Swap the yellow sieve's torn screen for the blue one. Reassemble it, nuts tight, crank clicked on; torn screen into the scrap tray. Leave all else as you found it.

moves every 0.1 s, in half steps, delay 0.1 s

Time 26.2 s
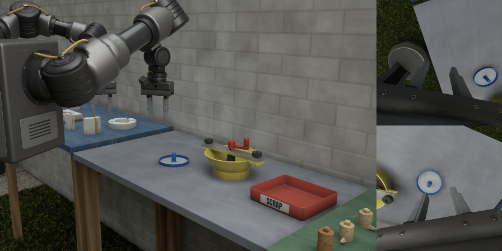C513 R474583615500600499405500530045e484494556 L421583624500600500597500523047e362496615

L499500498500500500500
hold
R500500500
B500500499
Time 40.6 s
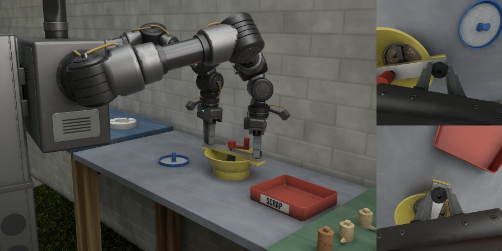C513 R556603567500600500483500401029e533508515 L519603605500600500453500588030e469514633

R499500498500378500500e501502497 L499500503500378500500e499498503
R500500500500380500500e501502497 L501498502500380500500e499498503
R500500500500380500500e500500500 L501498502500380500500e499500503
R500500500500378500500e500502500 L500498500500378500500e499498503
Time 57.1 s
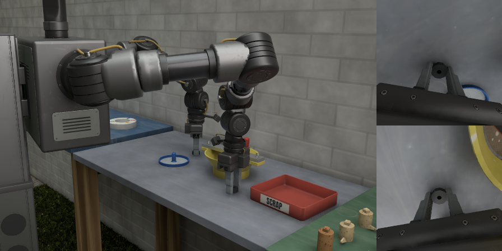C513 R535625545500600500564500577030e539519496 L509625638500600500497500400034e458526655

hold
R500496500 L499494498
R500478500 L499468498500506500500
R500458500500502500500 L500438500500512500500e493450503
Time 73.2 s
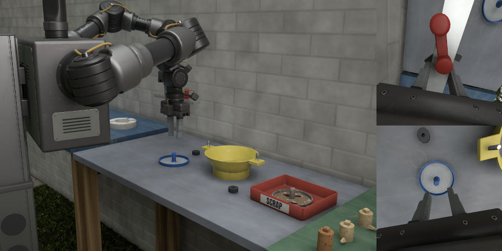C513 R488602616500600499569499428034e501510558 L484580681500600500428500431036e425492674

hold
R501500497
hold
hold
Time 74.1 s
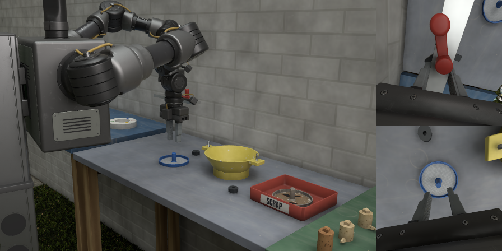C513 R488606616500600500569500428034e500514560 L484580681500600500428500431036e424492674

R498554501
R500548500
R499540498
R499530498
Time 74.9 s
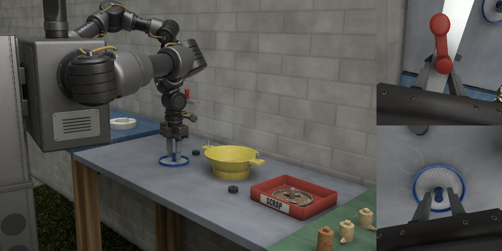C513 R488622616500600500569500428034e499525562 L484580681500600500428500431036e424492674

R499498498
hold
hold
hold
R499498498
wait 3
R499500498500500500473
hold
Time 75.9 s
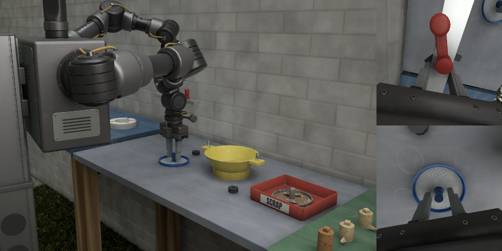C513 R488622616500600500569500428034e499525562 L484580681500600500428500431036e424492674

hold
hold
hold
hold
R499486498
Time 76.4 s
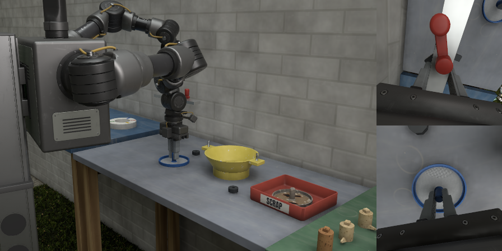C513 R488622616500600500569500428014e499525562 L484580681500600500428500431036e424492674

R499466498
R502436499
R502410499
R515396490
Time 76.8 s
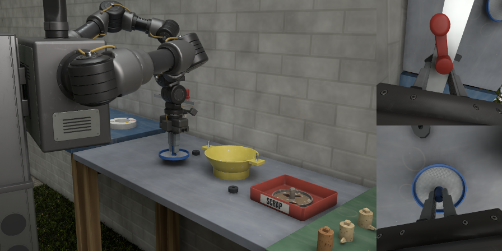C513 R488613616500600500569500428014e500521561 L484580681500600500428500431036e424492674

R536396476
R563420459
R586454445e552456439
R600484438
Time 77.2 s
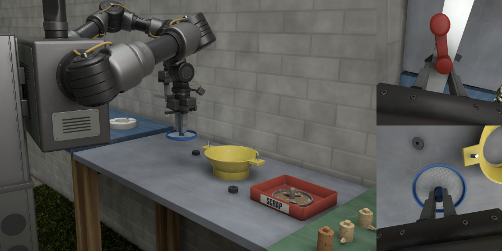C513 R497594610500600500569500428014e505507554 L484580681500600500428500431036e424492674

R606496436
R604502436
R600502436
R594502438
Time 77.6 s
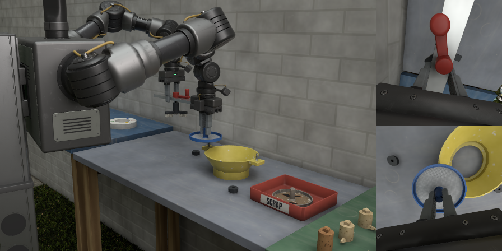C513 R519594597500600500569500428014e517503540 L484580681500600500428500431036e424492674

R582502447
R566502460
R549500471
R531500480
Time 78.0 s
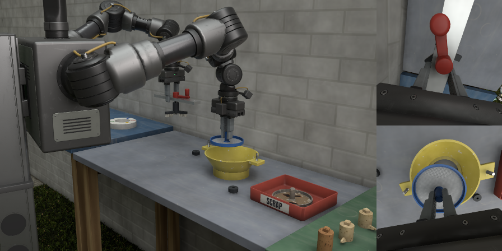C513 R535594587500600500569500428014e524504530 L484580681500600500428500431036e424492674

hold
hold
R498498501
hold
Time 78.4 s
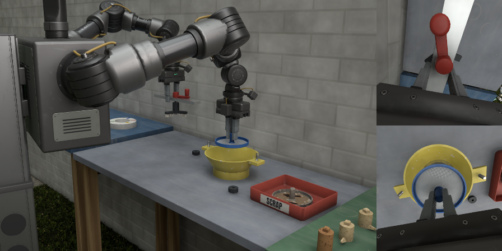C513 R538594586500600500569500428014e525504528 L484580681500600500428500431036e424492674

R500512500
R500534500
R500554500
R500562500
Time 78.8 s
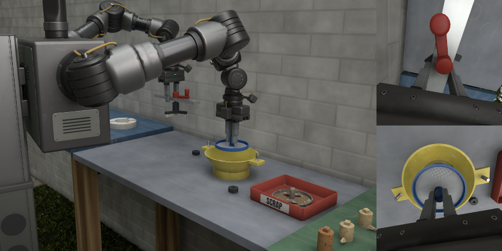C513 R538599586500600499569500428014e526506529 L484580681500600500428500431036e424492674

R497560499
R497556499
R499550498
R499544498
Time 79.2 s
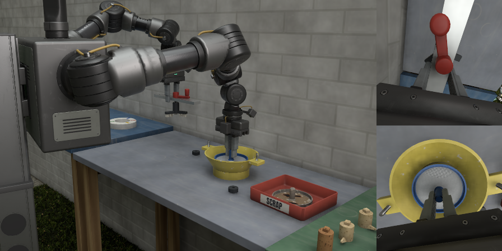C513 R538611586500600499569500428014e527515531 L484580681500600500428500431036e424492674

R500532500
R500524500
R500514500
hold
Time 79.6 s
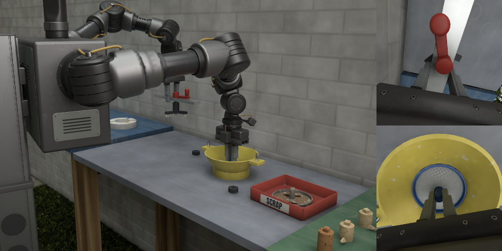C513 R538618586500600500569500428014e527520532 L484580681500600500428500431036e424492674

hold
R499500498
hold
R499502498500500500532
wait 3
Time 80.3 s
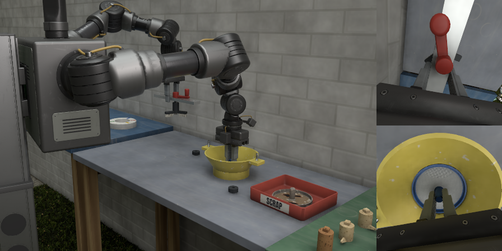C513 R538618586500600500569500428015e527521532 L484580681500600500428500431036e424492674

R500498500
hold
R500480500e497478499
R500452500
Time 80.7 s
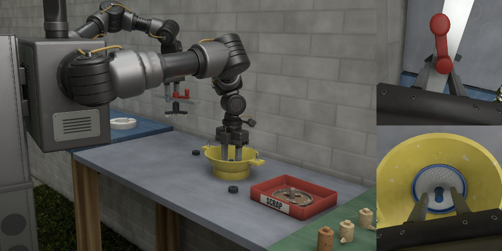C513 R538618586500600499569500428046e527521532 L484580681500600500428500431036e424492674

R499418498
R500392494
R507392467500506500500
R513422427500514500500
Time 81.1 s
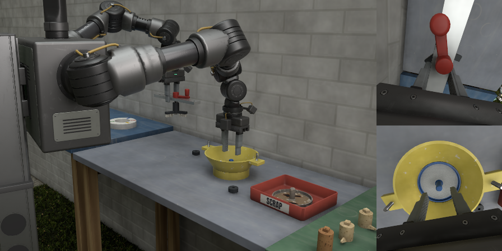C513 R538604586500600500569500428046e526509529 L484580681500600500428500431036e424492674

R520458391500518500500 L509496484
R527480374500520500500 L524496457
R528492371501522502500 L539496429
R527494370500524500500e522490378 L549496410
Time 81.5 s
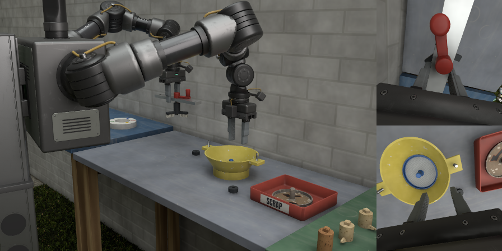C513 R542592567501600500561500420046e532501509 L486580677500600500428500431036e426492673

R524494379500522500500e511488389 L553496403
R522494389498518501500 L551496399
R519496405498516501500 L552498401
R514498424498514501500 L553498403e558498445
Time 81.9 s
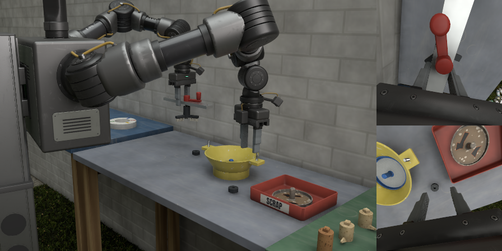C513 R547591541500600500547500412046e535499485 L497580658500600500428500431036e438492665

R508498450500510500500 L554498402e560498438
R504498477 L554496400e559502437
L554496400e558506433
L553498403e556506427
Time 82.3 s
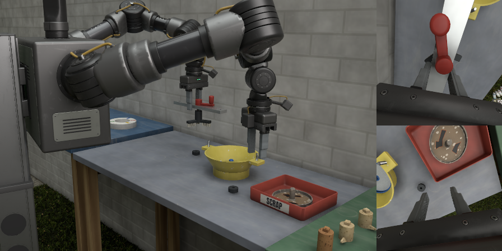C513 R550591530500600500541500409046e535500474 L508580637500600500428500431036e450492652

R498500501 L553498403e553508422
L552496401e551510416
L552496401e547512411
L553498398e546514401
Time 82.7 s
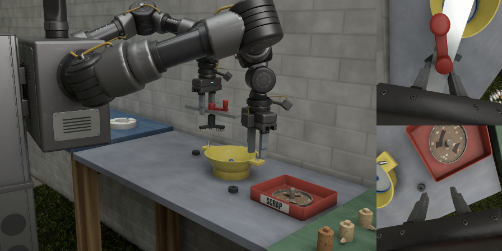C513 R550591530500600500541500409046e535499474 L519580617500600500428500431036e462494636

L553502403e542520396
L551510405e538530391
L540530427e530540416
L522558457e522548457
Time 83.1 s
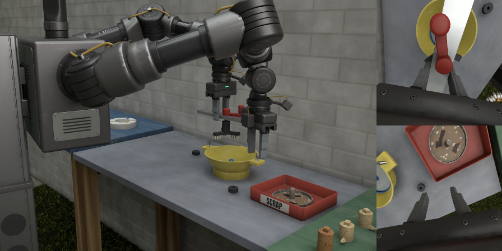C513 R549591530500600500541500409046e535500474 L530581596500600500428500431036e471499614

L508570486e515548494
L501568502e511542506
L499552503
L498538501
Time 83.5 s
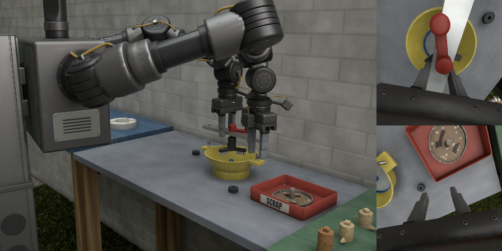C513 R550591530500600500541500409046e535499474 L534594591500600500428500431036e475509608

L499520498
hold
hold
hold
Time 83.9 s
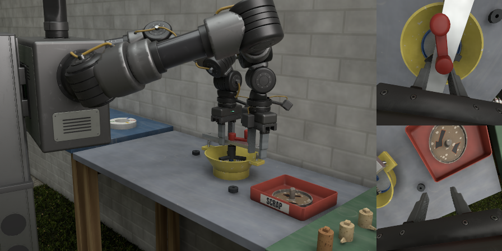C513 R550591530500600500541500409046e535499474 L534600591500600500428500431036e475513609

hold
hold
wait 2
L498498501
L498502501
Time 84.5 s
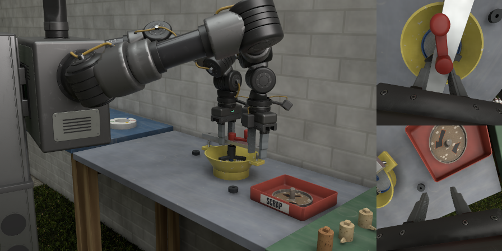C513 R550591530500600500541500409046e535499474 L533600591500600500428500431036e475513609

L498508501
L499510503
L499508503
L500508500
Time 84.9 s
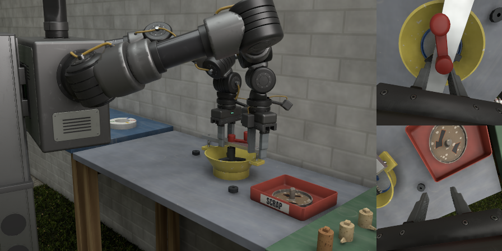C513 R550591530500600500541500409046e535499474 L533602591500600500428500431036e476514609

L499508498
L499510498
L500508500
L498508501
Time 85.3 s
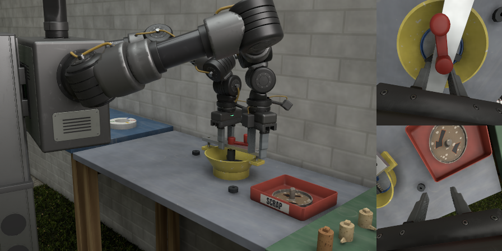C513 R550591530500600500541500409046e535499474 L533604591500600500428500431036e476515609

L500508500
L499508498
L500508500
L500510500
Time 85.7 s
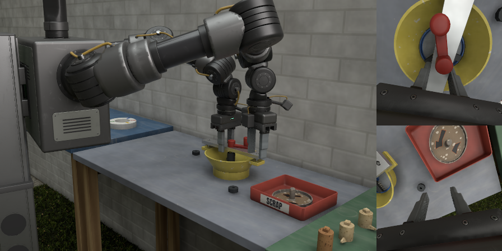C513 R550591530500600500541500409046e535499474 L533607591500600500428500431036e476517609

L500510500
L500510500
hold
hold
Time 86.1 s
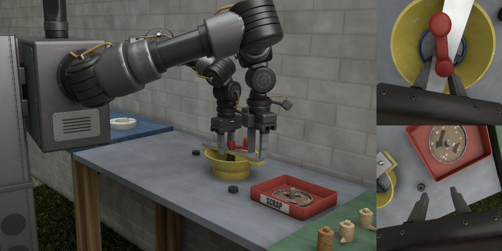C513 R549591530500600500541500409046e535499474 L533609591500600500428500431036e476519609

hold
hold
L498502501500500500517
hold
hold
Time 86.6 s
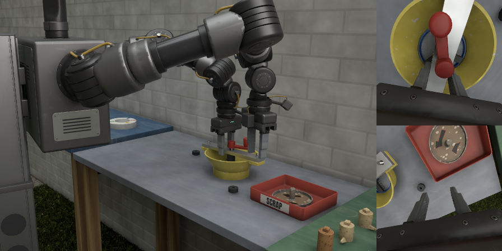C513 R549591530500600500541500409046e535499474 L533609591500600500428500431043e476519609

hold
L500488500
L499462498
L498430501
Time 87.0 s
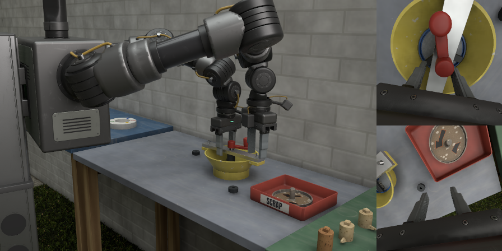C513 R550591530500600500541500409046e535500474 L533608591500600500428500431053e476519609

L496402506500498500500
R497502503500488500500 L488402524500490500500
R489512511500460500500 L468438562500476500500e475446568
R482522520500432500500 L450480594499464503500e465468605
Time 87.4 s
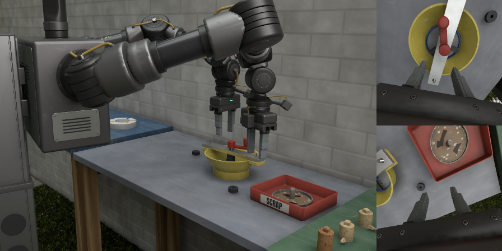C513 R549591530500600500547500412046e535500474 L532590594501600500431501428053e474507612

R477530528498406501500 L443500614498458501500
R474534533500392500500 L444506616500458500500
R471536530500388500500e502504540 L442506612500458500500
R472536528500388500500e501502542 L442512606501458502500
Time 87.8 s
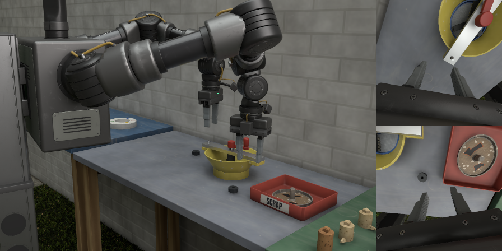C513 R544598536500600500592500461046e536501480 L520589617501600500455500411053e465503635

R472534528500388500500e502508540 L446526600501456502500
R473534530500390500500e507524529 L454548586500458500500
R475532529502398499500e506528528 L472568556500464500500
R477530524501410502500e504518526 L489576526500472500500
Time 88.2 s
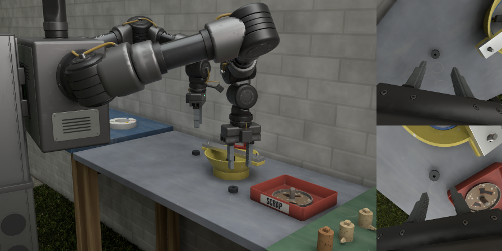C513 R538605542501600499592500539046e537503488 L510597636501600500484500401053e455507654

R483522517501426502500e500510528 L498566505501480502500
R489516511500448500500e500504517 L500548500500488500500
R493506505502474499500e499500509 L499524498
L498506501
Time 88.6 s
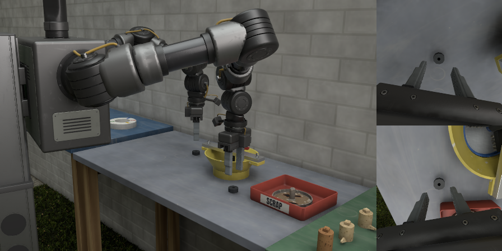C513 R535609545500600500564500577046e537506494 L509609638500600500497500400053e455517657

hold
R500500500
hold
hold
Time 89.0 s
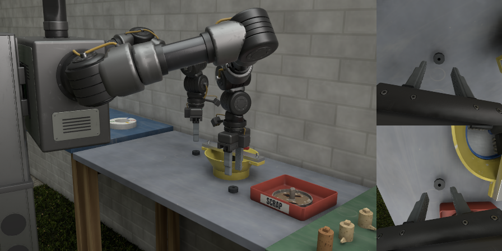C513 R535609545500600500564500577046e537506494 L509609638500600500497500400053e455517657

R501500502
R501500502 L500500500
hold
hold
hold
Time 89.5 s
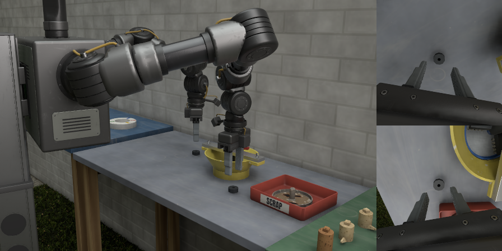C513 R535609546500600500564500577046e537506494 L509609638500600500497500400053e455517657

R499526498 L500526500
R499552498 L500552500
R499566498498498501500e511556506 L500564500
R503558501e510560505 L501558502
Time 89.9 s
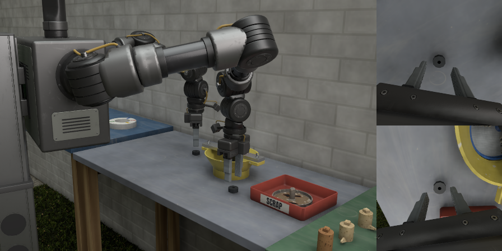C513 R535616545500600500564500577046e538510495 L509616638500600500497500400053e456521657

R500544500e508550499 L498546501
R499530498e504530500 L499530498
R499516498e502512499 L500514500
R500506500e501502497
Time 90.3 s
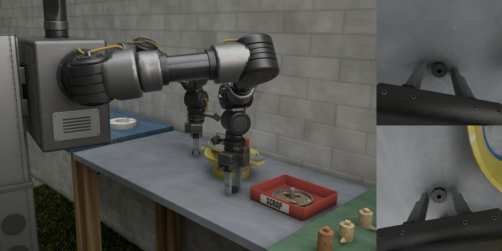C513 R535625545500600500563500578046e539520496 L509625638500600500497500400053e457528656

hold
L498500501
hold
hold
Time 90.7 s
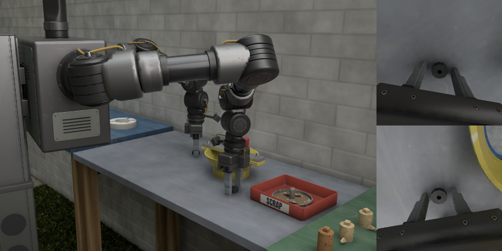C513 R535625545500600500563500578046e539520496 L509625638500600500497500400053e457528657

R499498498
L499500498
hold
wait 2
R500500500500500500476 L500500500500500500470
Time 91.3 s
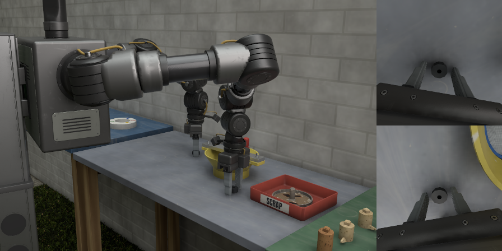C513 R535625545500600500563500578046e539520495 L509625638500600500497500400053e457528657

hold
hold
hold
hold
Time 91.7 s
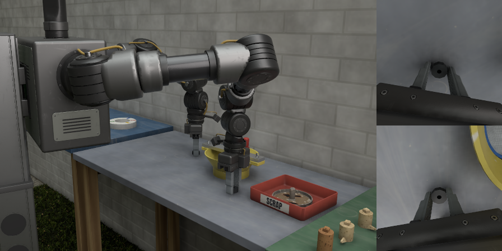C513 R535625545500600500563500578029e540520495 L509625638500600500497500400031e457528657

hold
R498486501500500500490 L500486500
R498464501 L500460500
R500434500 L498430501500500500490
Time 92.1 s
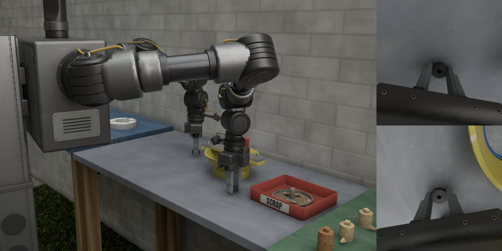C513 R535623545500600500563500578029e539520495 L509623638500600500497500400030e457528657

R499412498 L497406499e490430502
R500398500 L500392496
R503394503 L503388490
R515404516500494500500e480432499 L509402469501496502500e502426471
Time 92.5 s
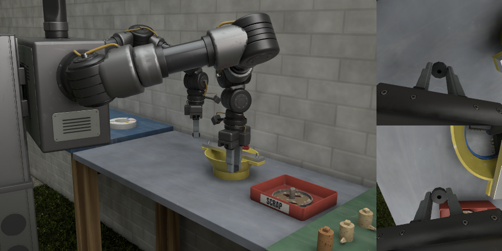C513 R535605545500600500563500578029e538508492 L509604638501600500497500400030e455515657

R535422536500488500500e481446522 L520428441501492502500e520440452
R554444556500484500500e483466550 L529454414500488500500e534464438
R566474567500480500500e485490568 L533480402498486501500e540480431
R566490567500480500500 L532494404498488501500e539486427
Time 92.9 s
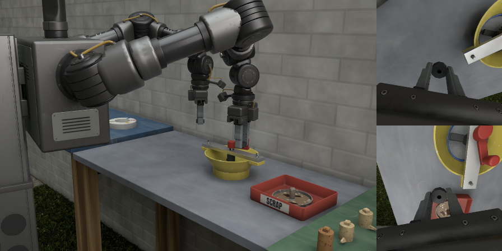C513 R543590554500600500556500583029e534497496 L513590624500600500504500400030e458503649

R559496559500482500500 L526496417500490500500e533494436
R545498545499486498500 L519496433500492500500e526502449
R530498533501490497500 L513498450500494500500e518504463
R519498521502494499500 L510498470499496498500
